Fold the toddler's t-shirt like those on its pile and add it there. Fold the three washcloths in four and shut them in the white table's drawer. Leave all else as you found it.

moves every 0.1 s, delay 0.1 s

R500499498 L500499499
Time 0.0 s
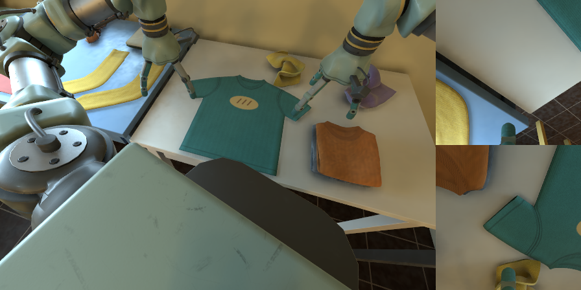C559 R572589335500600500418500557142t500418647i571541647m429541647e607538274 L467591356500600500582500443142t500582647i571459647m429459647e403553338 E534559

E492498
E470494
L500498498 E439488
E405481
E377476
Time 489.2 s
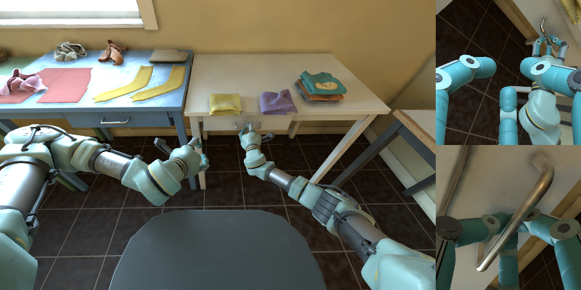C549 R539641400499511599500599489000t500494642i504504643m495503643e583615289 L486612337522557579516418555027t500521646i519489646m481489647e405571305 E500549

R499495482
R500495481
R499495481
R499495483e507502494
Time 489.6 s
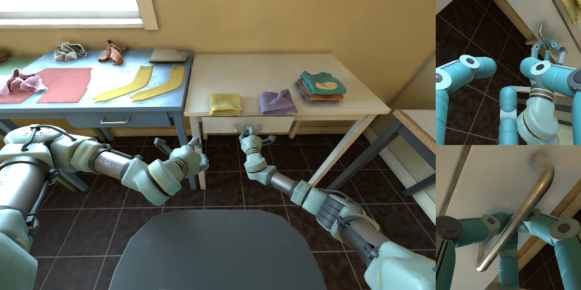C549 R539641395499511599500599489000t500494642i504504643m495503643e586616286 L486612337522557579516418555027t500521646i519489646m481489647e405571305 E500549

R499495485e506501496
R499496487i472482473
R499496489
hold
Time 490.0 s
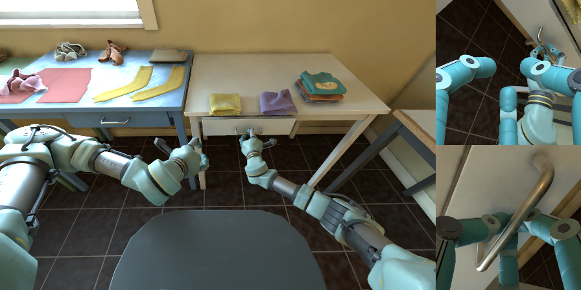C549 R539641391499511599500599489000t500494642i504504643m495503643e588617284 L486612337522557579516418555027t500521646i519489646m481489647e405571305 E500549

hold
R499495495
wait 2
R499496493
R499496489
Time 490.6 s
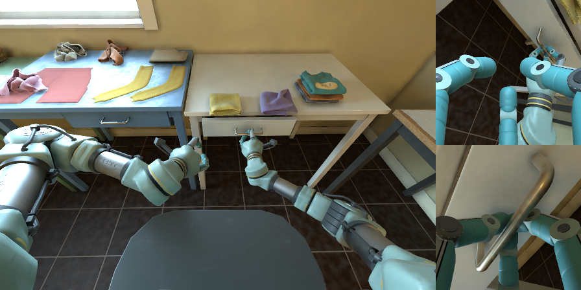C549 R539641390499511599500599489000t500494642i504504643m495503643e588617283 L486612337522557579516418555027t500521646i519489646m481489647e405571305 E500549

R499496484
R499496480
R499496475
R499496472
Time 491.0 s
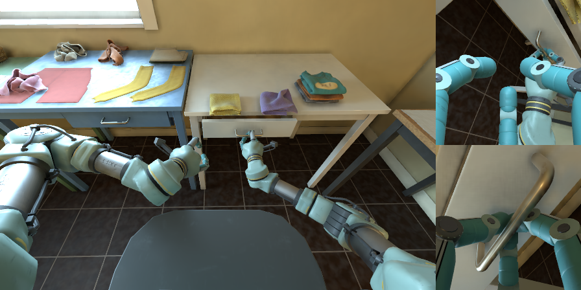C549 R539641387499511599500599489000t500494642i504504643m495503643e590618281 L486612337522557579516418555027t500521646i519489646m481489647e405571305 E500549

R499496470
R499496470
R499496470
R498496470
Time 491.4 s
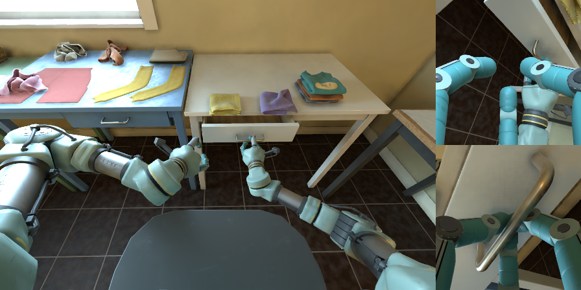C549 R539641379499511599500599489000t500494642i504504643m495503643e593620276 L486612337522557579516418555027t500521646i519489646m481489647e405571305 E500549

R498497470
R498497470
R498497470
R498497469
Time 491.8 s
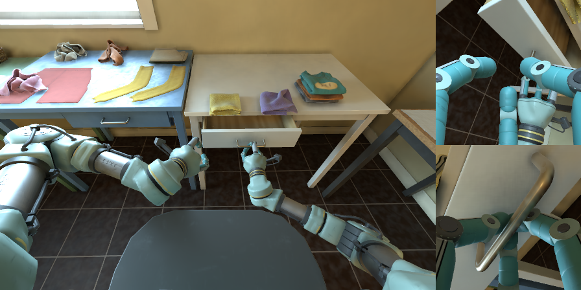C549 R539641370499511599500599489000t500494642i505504643m495503643e596622270 L486612337522557579516418555027t500521646i519489646m481489647e405571305 E500549

R498497469
R498497470
R498497472e506502486
R498497474e506502488
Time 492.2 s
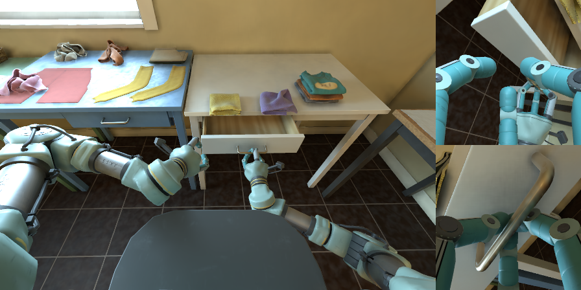C549 R540641362499511599500599489000t500494642i505504643m495503643e598624264 L486612337522557579516418555027t500521646i519489646m481489647e405571305 E500549

R498497478
R498497483
R498497488
hold
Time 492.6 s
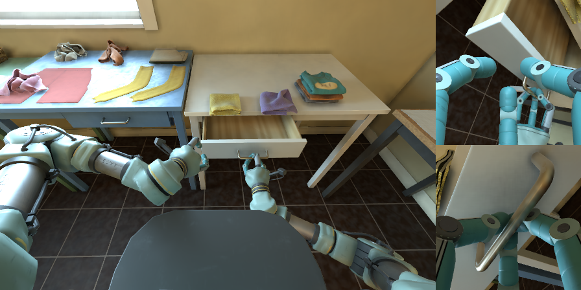C549 R540641355499511599500599489000t500494642i505504643m495503643e600625261 L486612337522557579516418555027t500521646i519489646m481489647e405571305 E500549

hold
hold
R498497493
R498497491
R498497489
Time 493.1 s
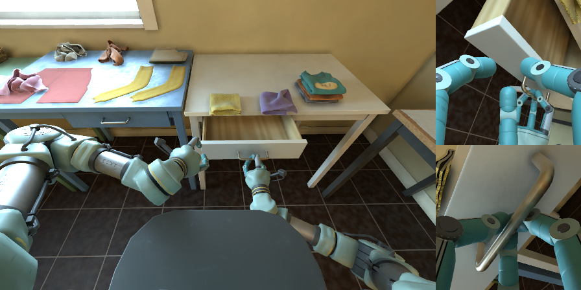C549 R540641355499511599500599489000t500494642i505504643m495503643e600625260 L486612337522557579516418555027t500521646i519489646m481489647e405571305 E500549

R498497487
R499497484
R499497482
R499497481
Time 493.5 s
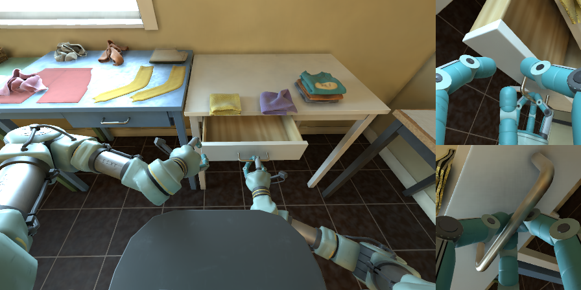C549 R540641352499511599500599489000t500494642i505504643m495503643e601625258 L486612337522557579516418555027t500521646i519489646m481489647e405571305 E500549

R500497482
R500497482
R500497482
R500497483
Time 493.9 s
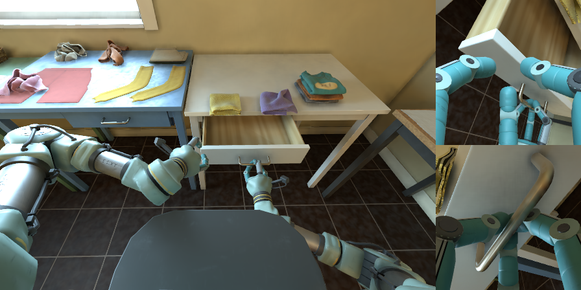C549 R540641348499511599500599489000t500494642i504504643m495503643e602626255 L486612337522557579516418555027t500521646i519489646m481489647e405571306 E500549

R500497484
R501497486
R501497488
hold
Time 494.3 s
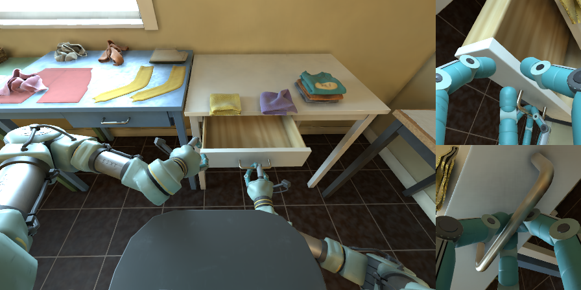C549 R540641344499511599500599489000t500494642i504504643m495503643e603626253 L486612337522557579516418555027t500521646i519489646m481489647e405571306 E500549

hold
hold
hold
E507498
E527494
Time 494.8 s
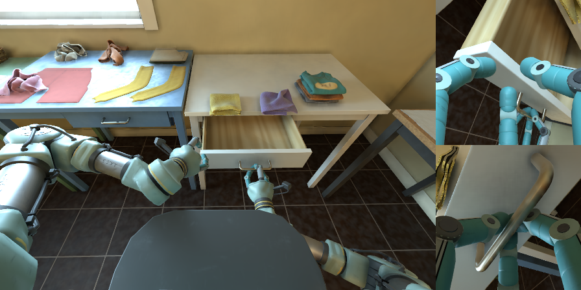C549 R541641343499511599500599489000t500494642i504504643m495503643e603626252 L486612337522557579516418555027t500521646i519489646m481489647e405571306 E500549

E558486
E592478
E621471
E642466
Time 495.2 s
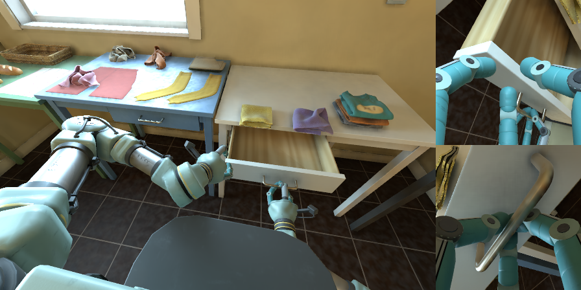C546 R560645338519511598498599489000t500494642i504504643m495503643e603629237 L505616344538557573527418551027t500521646i519489646m481489647e420574329 E514545

Ri473483473 E653464
Rt500519486m527483474 E652464
Ri474483474 E639467
Rt500518486i475483474m526483474 E615472
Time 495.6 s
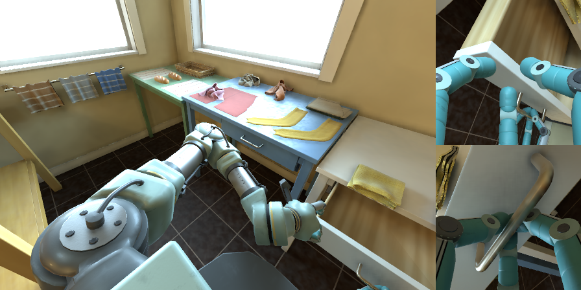C538 R611648276572511568492599493000t500494642i504504643m494503643e586633169 L570619313573557537551418525027t500521646i519489646m481489647e492578350 E551537

E583480
Rt500517486i476483474m525484474
R496497498i477483474m524484474
Rt500517486
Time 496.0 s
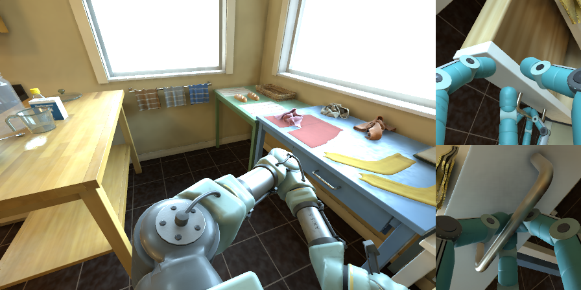C531 R621649232594511533490599496000t500494642i504503642m494502642e555633143 L598620281582557504557418503027t500521646i519489646m481489647e542579347 E571532

Rt500516486i478484475m523484475
Ri479484475m522485475
Rt500515487i480484476
Ri481485477m521485477
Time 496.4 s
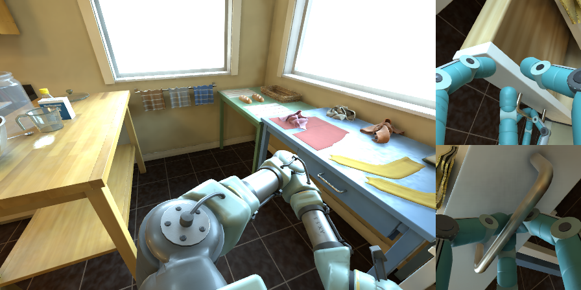C532 R619650228594511531490599496000t500493640i504502640m494502641e552634141 L597621278582557503557418502027t500521646i519489646m481489647e542579345 E571532

Rt500516488i479485478m522486477
Ri478485479m523486478
Rt500517489i477485479m524486478 E497500
Rm525486478 E484500
Rt500518489i476485478m526486478 E463500
Ri475484478 E437501
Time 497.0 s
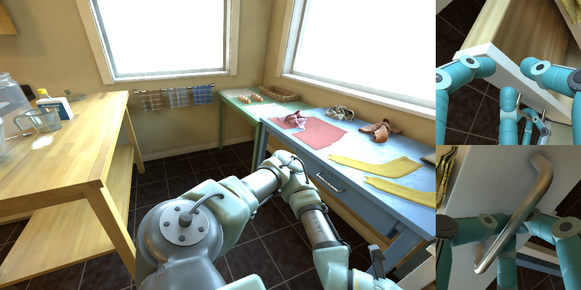C532 R619650229594511532490599496000t500494640i504502640m494502641e552634141 L597621279582557503557418502027t500521646i519489646m481489647e542579346 E571532

Rt500518488 E410502
Ri474484477m527485476 E386502
E364503
Ri475484475m526484475 E346503
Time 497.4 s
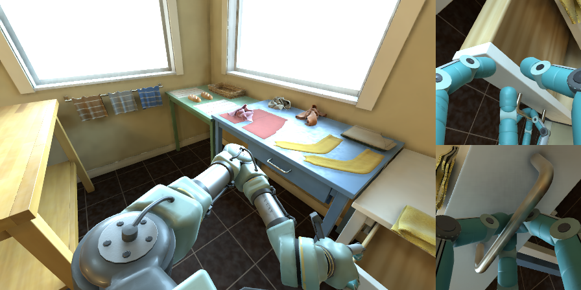C532 R617650262582511556491599494000t500494641i504503642m494502642e577634159 L583621304578557525555418517027t500521646i519489646m481489647e511579354 E552532

Ri476484475 E332504
Rt500517487m525484475 E323504
Ri477484475 E318504
Rt500516486i478484475m524485475 E318503
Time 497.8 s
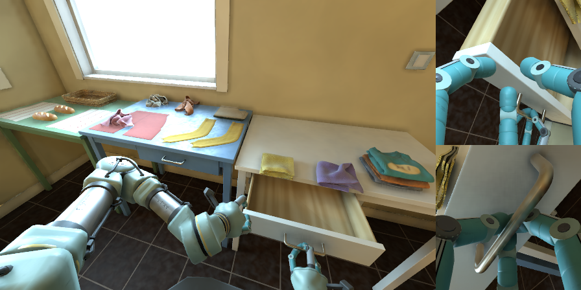C532 R571649326532511594497599490000t500494641i504503642m494502642e600633219 L518619339547557567533418547027t500521646i519489646m481489647e431578336 E513533

E322503
Rt500515487i479485476m523485476 E332503
Ri479486477m522485476 E345503
Rt500514488i479487478m521485477 E363503
